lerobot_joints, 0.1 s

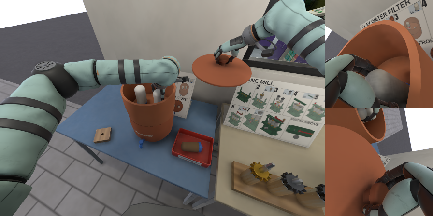R joints 96 51 -60 56 129 -78 -43, 691 -181 418, 43 -7 -90, 15 99 0, 23, tips 13 19 104, 18 55 105, 3 54 105. L joints 98 40 -79 92 100 -117 145, 575 87 293, -1 0 -100, -83 -55 0, 49, tips 13 -10 105, 18 -72 105, 4 -71 105. Torso joints 230. Base. Head 8 38. Camera 156 9 654, 68 10 -72, 13 -99 -2
{"right_j1.pos": 96.1, "right_j2.pos": 50.6, "right_j3.pos": -59.7, "right_j4.pos": 55.7, "right_j5.pos": 128.7, "right_j6.pos": -78.1, "right_j7.pos": -43.4, "right_grip.pos": 28, "right_thumb_x.pos": 13.4, "right_thumb_y.pos": 19.3, "right_thumb_z.pos": 104.2, "right_index_x.pos": 18.3, "right_index_y.pos": 55.4, "right_index_z.pos": 104.9, "right_middle_x.pos": 3.4, "right_middle_y.pos": 54.0, "right_middle_z.pos": 104.8, "left_j1.pos": 98.5, "left_j2.pos": 40.4, "left_j3.pos": -78.9, "left_j4.pos": 92.4, "left_j5.pos": 100.2, "left_j6.pos": -117.3, "left_j7.pos": 144.7, "left_grip.pos": 60, "left_thumb_x.pos": 13.1, "left_thumb_y.pos": -10.4, "left_thumb_z.pos": 104.7, "left_index_x.pos": 17.6, "left_index_y.pos": -72.1, "left_index_z.pos": 105.4, "left_middle_x.pos": 3.6, "left_middle_y.pos": -71.2, "left_middle_z.pos": 104.9, "t1.pos": 229.5, "forward.pos": 0.0, "left.pos": 0.0, "turn_left.pos": 0.0, "pan.pos": 7.5, "tilt.pos": 37.9}

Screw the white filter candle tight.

{"right_j1.pos": 96.3, "right_j2.pos": 50.8, "right_j3.pos": -59.8, "right_j4.pos": 56.0, "right_j5.pos": 128.8, "right_j6.pos": -78.2, "right_j7.pos": -43.1, "right_grip.pos": 9, "right_thumb_x.pos": 14.3, "right_thumb_y.pos": 40.0, "right_thumb_z.pos": 98.4, "right_index_x.pos": 17.0, "right_index_y.pos": 37.0, "right_index_z.pos": 98.2, "right_middle_x.pos": 3.9, "right_middle_y.pos": 47.5, "right_middle_z.pos": 102.1, "left_j1.pos": 89.7, "left_j2.pos": 46.8, "left_j3.pos": -69.4, "left_j4.pos": 99.9, "left_j5.pos": 86.2, "left_j6.pos": -101.4, "left_j7.pos": 110.9, "left_grip.pos": 41, "left_thumb_x.pos": 13.1, "left_thumb_y.pos": -16.4, "left_thumb_z.pos": 103.7, "left_index_x.pos": 17.6, "left_index_y.pos": -66.1, "left_index_z.pos": 105.4, "left_middle_x.pos": 3.6, "left_middle_y.pos": -67.2, "left_middle_z.pos": 104.9, "t1.pos": 229.8, "forward.pos": 0.1, "left.pos": -0.2, "turn_left.pos": 0.0, "pan.pos": 7.7, "tilt.pos": 37.9}
